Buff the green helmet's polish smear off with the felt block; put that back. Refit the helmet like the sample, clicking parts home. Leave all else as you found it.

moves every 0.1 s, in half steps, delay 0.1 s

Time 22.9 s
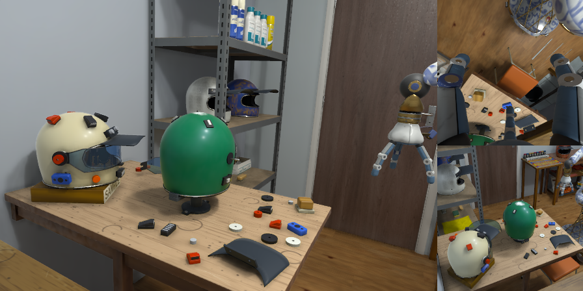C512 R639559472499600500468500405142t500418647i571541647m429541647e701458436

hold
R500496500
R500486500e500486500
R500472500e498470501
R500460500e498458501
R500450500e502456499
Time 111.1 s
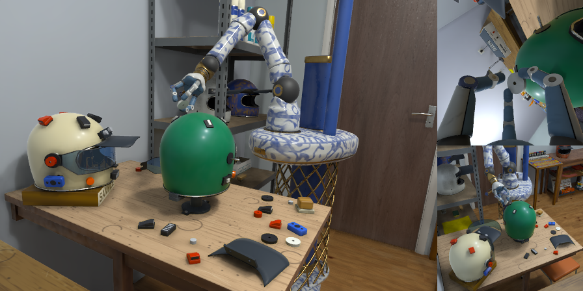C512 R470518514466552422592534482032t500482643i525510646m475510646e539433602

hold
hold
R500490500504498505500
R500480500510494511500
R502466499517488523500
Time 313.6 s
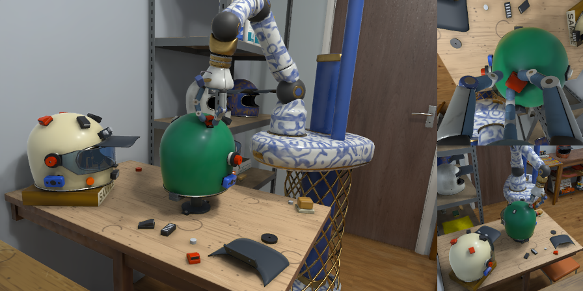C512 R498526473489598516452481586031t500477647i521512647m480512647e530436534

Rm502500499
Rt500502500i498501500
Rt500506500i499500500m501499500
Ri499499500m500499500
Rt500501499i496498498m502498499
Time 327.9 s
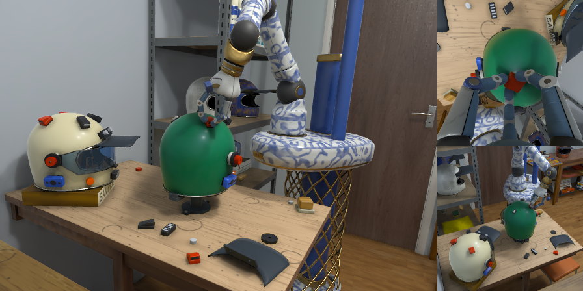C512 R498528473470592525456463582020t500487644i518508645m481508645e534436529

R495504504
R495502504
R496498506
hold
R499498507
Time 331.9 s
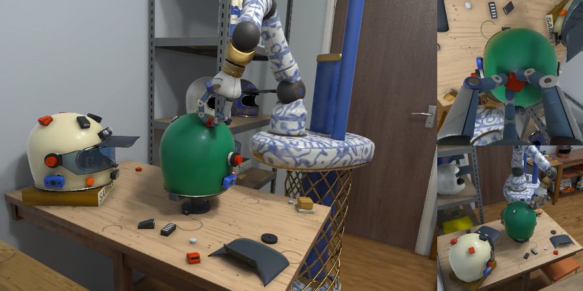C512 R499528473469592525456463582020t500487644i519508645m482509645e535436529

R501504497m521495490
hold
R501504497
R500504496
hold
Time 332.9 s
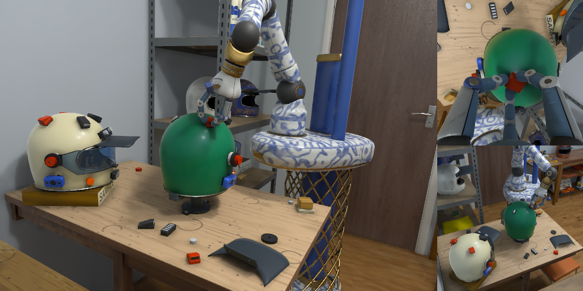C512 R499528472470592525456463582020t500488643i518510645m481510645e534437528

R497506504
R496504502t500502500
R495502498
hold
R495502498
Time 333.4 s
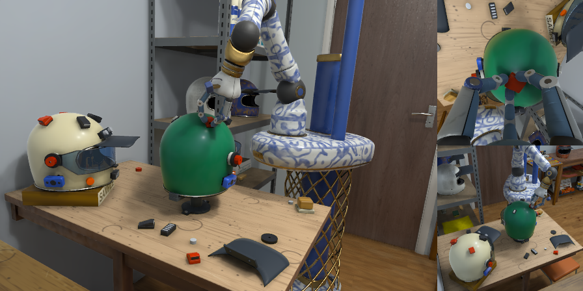C512 R499528472470592525456463582020t500488644i518510645m481510646e534437528

R495500498
R496500502i479497491
R497502504
R497504504
hold
R495504503
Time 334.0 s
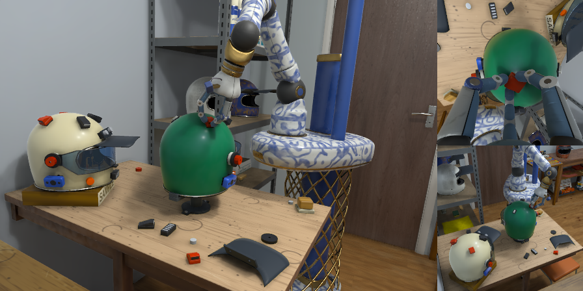C512 R499528472470592525456463582020t500488644i518509645m481509646e534436528

R493502503
R493498503
R492498502m524496488
R492498502
R496498502
R497500504
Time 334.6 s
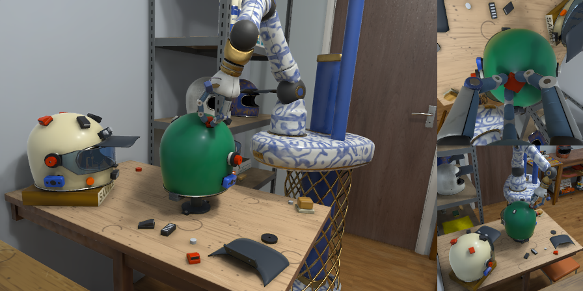C512 R498528473470592525456463582020t500487644i517508645m480509646e534436529

R498502505t500503498
R498504505
hold
R495504504i480499492
R494500505
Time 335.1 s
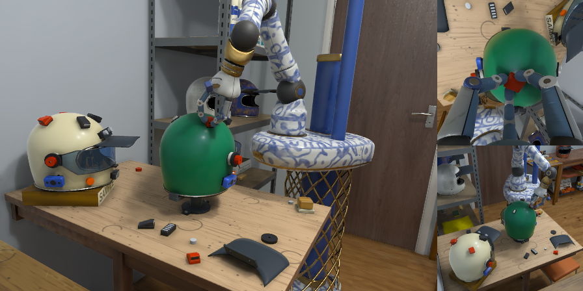C512 R498528473470592525456463582020t500487644i518508645m481509645e534436529

R496498506
R498502505m524497489
hold
R497504504
R498506505
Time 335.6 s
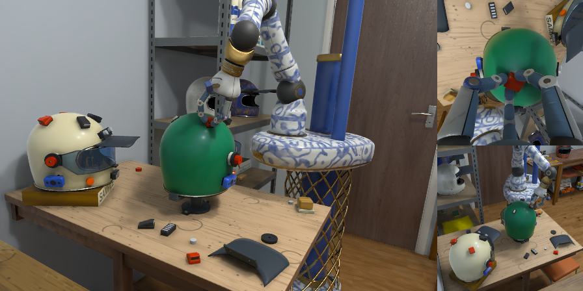C512 R498528473470592525456463582020t500486644i518507645m481509645e534436529

R496506506
R496502506
R496500506
R498502505m523496489
hold
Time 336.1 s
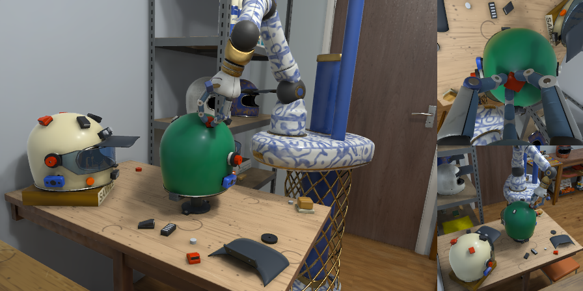C512 R499528473470592525456463582020t500486644i518507645m482509645e535436529

R498504505
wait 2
R498502505
R498500505
R498502505i479500491
hold
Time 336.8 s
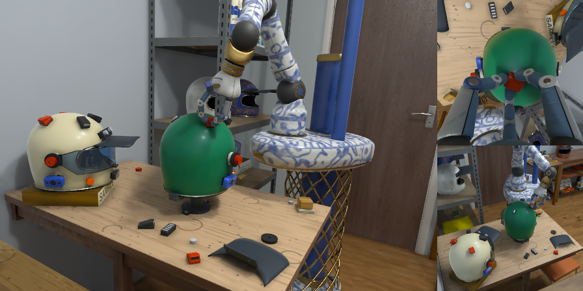C512 R499528473470592525456463582020t500486644i518507645m482509645e535436529

R498504505
R498506505
R498504505
R501500506
R500502504
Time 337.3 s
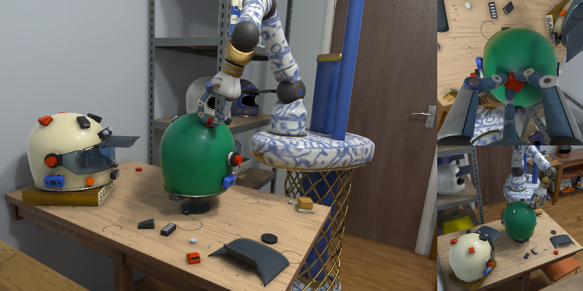C512 R499528473470592525456463582020t500486644i518507645m482509645e535436529

hold
R498504505
Ri478500492
R496506506
R498504505
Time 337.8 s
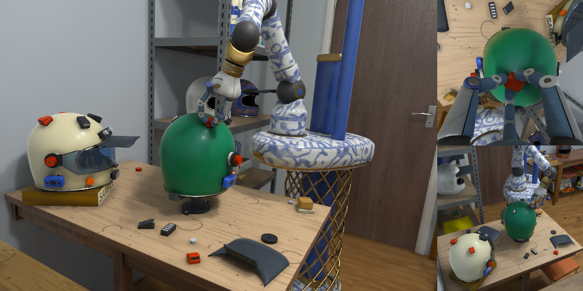C512 R499528473469592525456463582020t500486644i519507645m482509645e535436529

R501502506
R500502504
R500504504
hold
R498504505m522495489
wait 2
R496508506t500511494i468494483m532488479
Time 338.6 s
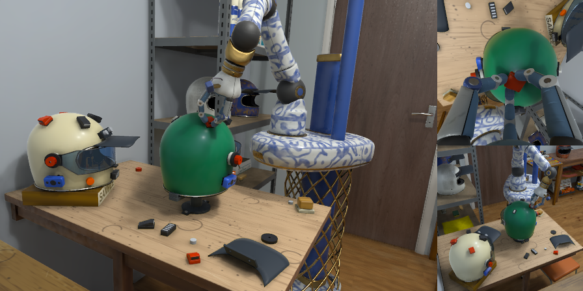C512 R499528473469592525456463582020t500486644i519507645m482509645e535436529

R495510509502502499500t500518489i461489473m539484469
Rt500518489i460489473m539484469
R495510509
R494512512501500497500i461490475m537486473
R494514512
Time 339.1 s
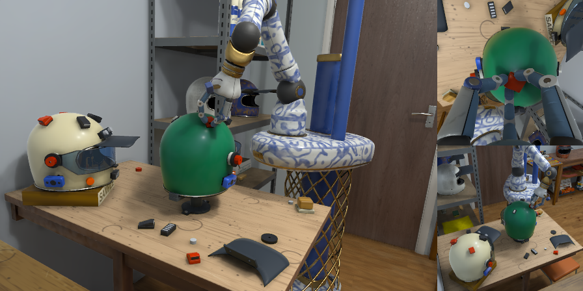C512 R499528473469592526456462582018t500488643i518506645m483508644e535436529

R493518514t500521486i464484474m533483475
R491522518
R492524520
R491524518
R491524518
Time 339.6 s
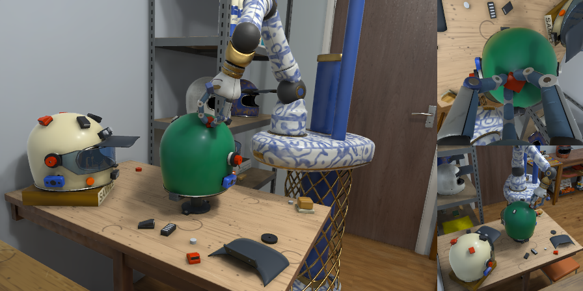C512 R498528473468591525456462581017t500487643i519504644m483505643e535436529

hold
hold
hold
R491524518i464488477m533485476
R489526519
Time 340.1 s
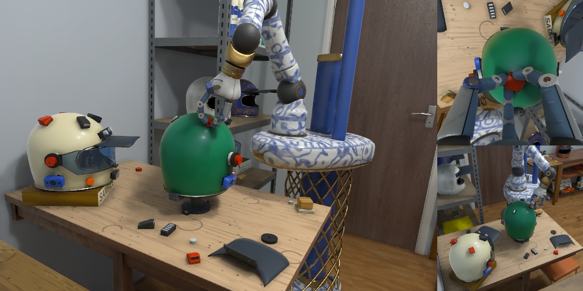C512 R498529474468591525456463582018t500487643i519503643m483505643e535436529

R487526519
hold
R487528519
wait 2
R493516512t500512494i480493491m518492491
R498506505t500501500i499500500m501500500
R499504503t500499500i500501500m499500500
R497504504t500499499i501501500m499500499
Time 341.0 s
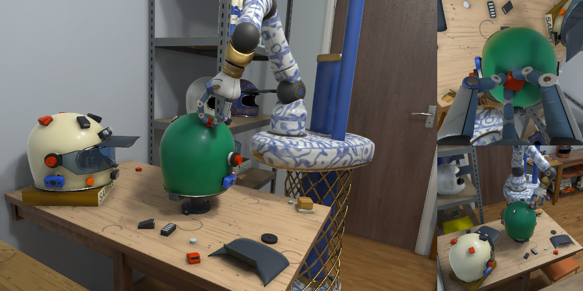C512 R498528474469592525456463582020t500485644i520502643m482506644e535436529

R498500501t500499499i501502500m499500499
R501494497t500498500i502503501m499501500
R506488493m498501500
R506484490t500499500m499501500
R504488494t500498500i500501500
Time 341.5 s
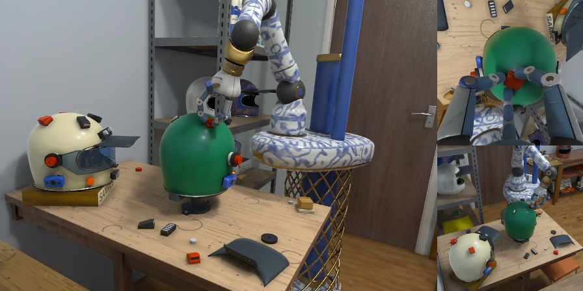C512 R499527473470592526456463582026t500482644i522504643m480507644e535436529

Rt500495502i500505502m499504502
R500500500t500494502i500507502m498505502
Rt500494502i501507502m498505502
Rm498503501
Ri501503501
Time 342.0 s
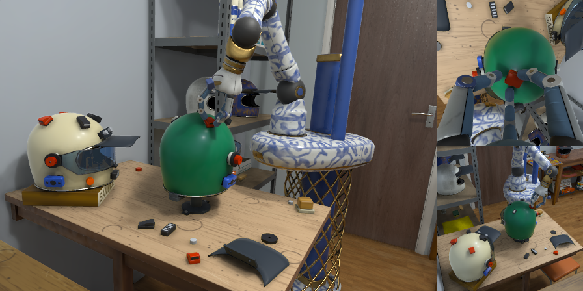C512 R499526472470592526456463581034t500475646i522511646m478512646e535436529

Rt500499501m499501501
hold
Rt500499500
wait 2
R506490495502500504500t500495500i505503500m496503500
R516478488502502508500t500489500i510506500m491506500
R537462471501506517500
R554452459499510525500
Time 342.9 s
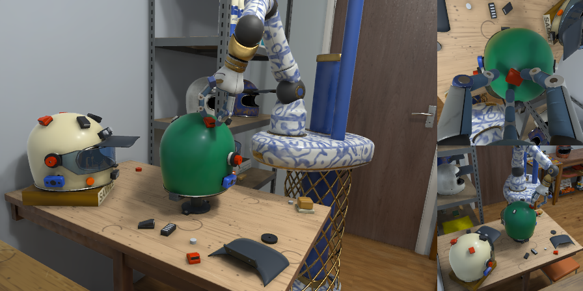C512 R501524471468591527457461582047t500468646i527516646m473515647e536436528

R568460448496518533500
R574480445491526537500
R572506446487530537500
R565526451481534535500
R558540459476536534500
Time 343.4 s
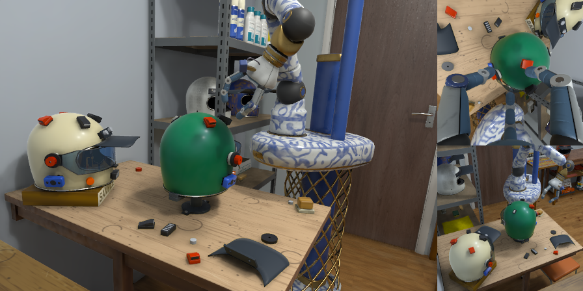C512 R518516458449580530486458589060t500462646i533519646m468519647e546437516

R552550464472536533500
R545556470470534530500
R541560474467534529500
R536564478466534527500
R534566479466534525500
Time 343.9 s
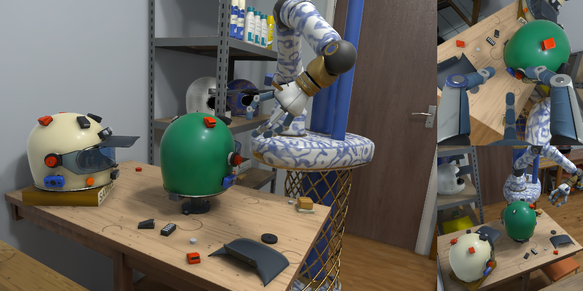C512 R531529449436571530526483595060t500462646i533519646m468519647e553447500

R532568483463532524500
R529568486460532523500
R523568489461532521500
R522568490461532521500
R521570492458532520500
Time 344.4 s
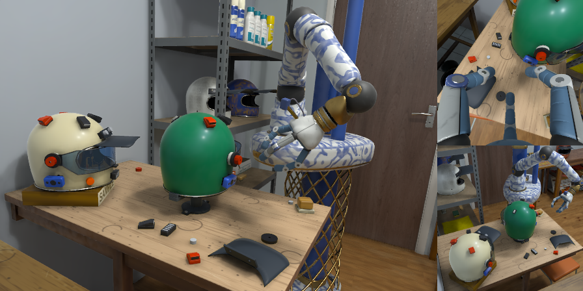C512 R538548444430566528554522581060t500462646i533519646m468519647e560458488

R518568496458532520500
R514568498458530518500
R514568498458530518500
R513568500458530518500
R512568501458530518500
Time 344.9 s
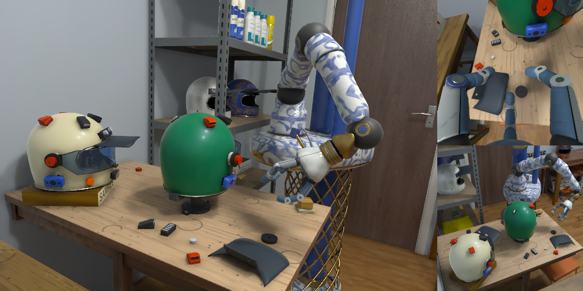C512 R543566443426563525566558548060t500462646i533519646m468519647e568470480

R510568502457530516500
R509566505456530514500
R505562506458528513500
R505558506460526514500
R503542505471518509500
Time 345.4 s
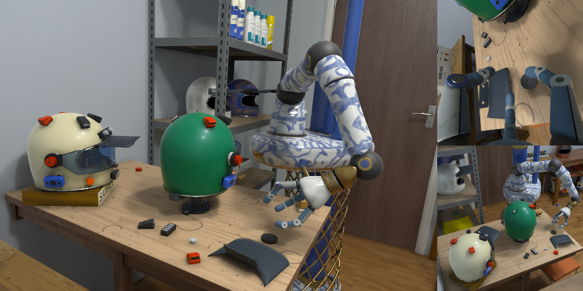C512 R545584444424561522562578502060t500462646i533519646m468519647e575482475

R502526504480512505500
R501510502
R500502500
R500500500500500500500
hold
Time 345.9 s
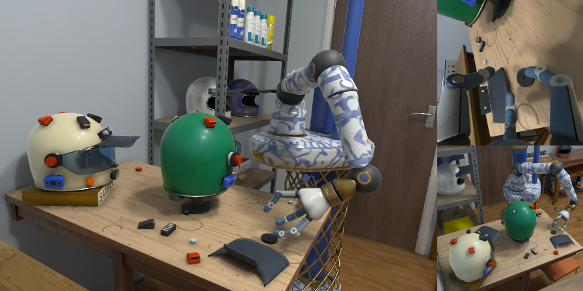C512 R546591444423560521558580484060t500462646i533519646m468519647e577487474

hold
R497506504
R494516505
R488528508
R486536509500498500500
R486536507
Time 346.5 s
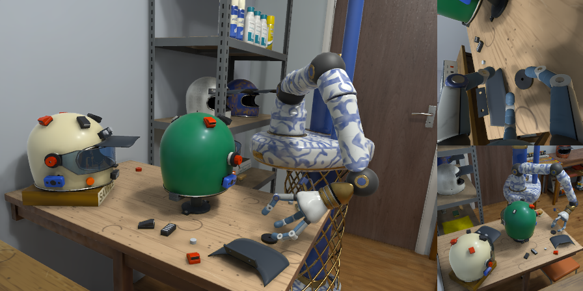C512 R545594445423560521557580483060t500462646i533519646m468519647e577489474

R489528505
R495516503
R496508502
Rm499502500
Ri500502501
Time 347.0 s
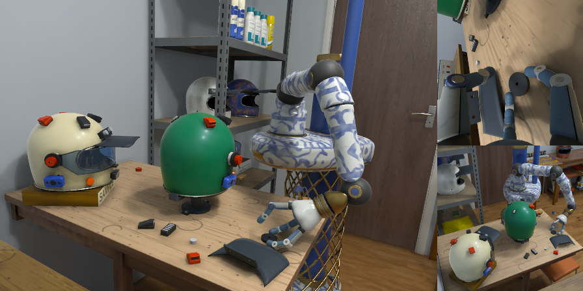C512 R543600446422560520558580484058t500462646i533517646m468517646e576494473

R498504501i500503501m499504500
Rm499505501
Rt500502500i498502501m502502501
Rt500508500i496500501m504501501
Rt500510500m504500500
Rt500504500i495499500m505500500
Rt500503500i495499500m505500500
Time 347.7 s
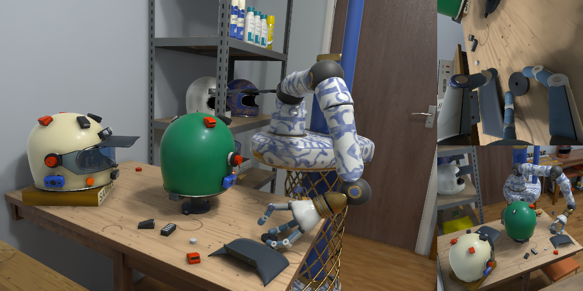C512 R542601446423560520558580484050t500469646i530515647m470515646e576494473

R498502501i496500499m503501500
Rt500505499i492498498m507499499
Rt500507498i488496496m511497497
Rt500507497i487495496m512496496
Rt500505498i488496496
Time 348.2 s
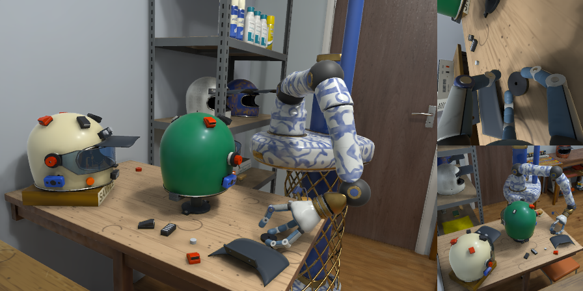C512 R542601446423560520558580484043t500475645i528513646m471513646e576494473

hold
hold
hold
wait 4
R502496499
R504488500
